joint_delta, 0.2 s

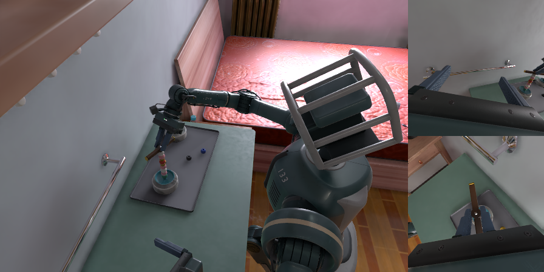R joints 77 30 -58 81 -90 80 -26, 571 -67 1016, 17 56 -81, 95 -30 -1, 21. L joints -1 41 59 142 -105 77 -5, 367 394 1157, 98 -16 -14, -19 -97 -16, 110. Torso joints 353. Base. Camera 151 594 1769, 26 -69 -68, -94 -34 0

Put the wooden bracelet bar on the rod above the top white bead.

R495503500506497493499515 L500500500500500500500500 B500500500
